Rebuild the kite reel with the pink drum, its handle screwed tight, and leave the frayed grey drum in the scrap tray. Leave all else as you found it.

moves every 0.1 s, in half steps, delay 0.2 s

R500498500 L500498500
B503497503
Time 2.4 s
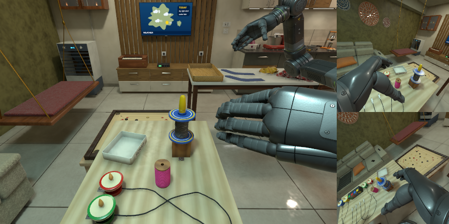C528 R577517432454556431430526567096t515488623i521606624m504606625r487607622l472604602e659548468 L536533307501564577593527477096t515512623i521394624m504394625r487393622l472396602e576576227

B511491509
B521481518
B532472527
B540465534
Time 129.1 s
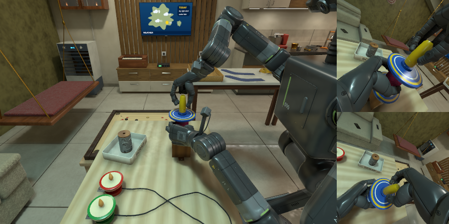C528 R513571405500600500406500535032t515523624i524571625m507570625r490540565l479539559e567504471 L513597404516537591599500483049t515487624i524423625m507423625r489457556l478458551e571614298

R502498501499392502500t500505500i500497500m499496500
R499498502498400499500t500510500i500491500m499490500
R499498502498410499500t500511500i500490500m500490500
R498498499498434499500t500501500i500501500m500501500
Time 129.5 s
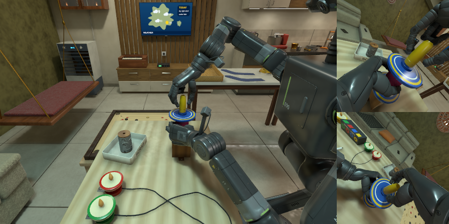C528 R514570405499600501408500460028t515525624i524569625m506568625r490540566l479539559e572514486 L513597404516537591599500483049t515487624i524423625m507423625r489457556l478458551e572614298

Rt501505498i499500499m500500499r500500499l500500499
R503502499500516500500t501512495i499497498m500497497r500500497l500500497e504482495
R503500499500560500500t501513496i499495499m500495498l501500497
R503500499500586500500i499494499m500494498r500500497
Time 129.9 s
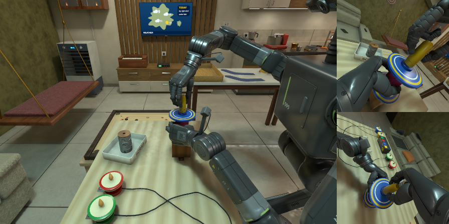C528 R513571406500600500428500431022t515529624i523567625m506566625r490540565l479539559e572518489 L513597404516537591599500483049t515487624i524423625m507423625r489457556l478458551e572614298

R501500498500600500500r500500497l501501498e482454448 Lt500479497m499511497
R500500500500608500500t502513497i499493498m500493498l500500498
R500500500500616500500r500500497l500500498
R500500500503622499500r500501497l500500498
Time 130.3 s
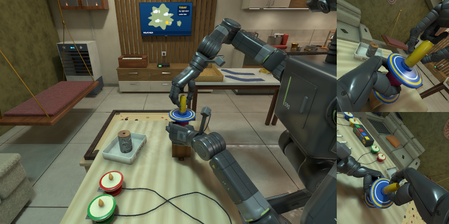C528 R514571405500600499402500481020t514530624i523566625m506565624r490540561l479540556e570509480 L513597404516537591599500483049t516487624i524423625m507423625r489457556l478458551e572614298

R498500499503624499500m499495498l500501498e461460382
R500500500500622500500
R499500502500624500500t503515496i499495499r500501498l500501498
R499500502501626498500
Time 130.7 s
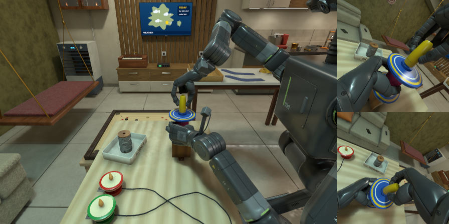C528 R513571405500600500413500550020t514529624i524565625m506564624r490541558l479540553e564503464 L513597404516537591599500483049t516487624i524423625m507423625r489457556l478458551e572614298

R499500502501624498500
R501500503501624498500r499501499l500501499
R501500503500622500500
R501500503500618500500t503512497i499496499m500497499
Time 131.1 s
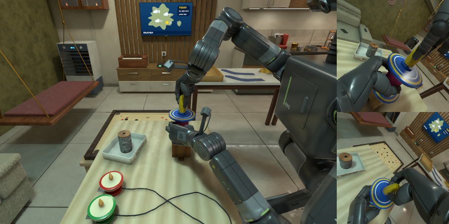C528 R513571405500600500479500598020t514529624i523565625m506564624r490541557l478541551e558504446 L513597404516537592599500483049t516486624i524422625m507423625r489457556l478458551e572614298

R500500504500580500500t501504499i500498500m500499500r501500500e487522475
R502500505499534497500t500499500i500501500m500501500l500499500
R503500503498468499500t501499500
R501500503498416499500t501499500i500502500m500502500e518470523
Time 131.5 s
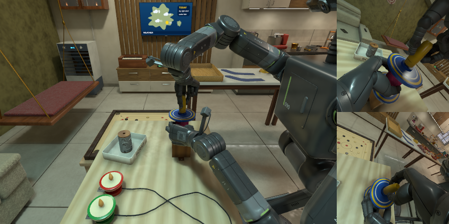C528 R513571405499600501550500587020t513529624i523565625m505564624r490542556l478542551e553510437 L513597404516537592599500483049t516487624i524423625m507423625r489457556l478458551e572614298

R503498503498384499500t501499500i500503500m500502500
R504498502500378500500t500497500i500503500m500503500
R504496502500378500500
R502498501500378500500e531478582
